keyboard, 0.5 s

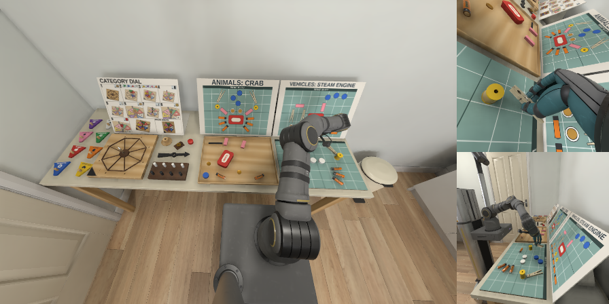R 358 644 485, -1 100 -1, -89 0 45, 9, tips 13 28 104, 17 50 106, 3 51 105. Base. Camera 701, 0 83 56, 100 0 0

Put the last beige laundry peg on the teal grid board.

> d5 f11 w2 e2 x9 thumb -2 0 0 index 0 -1 -1
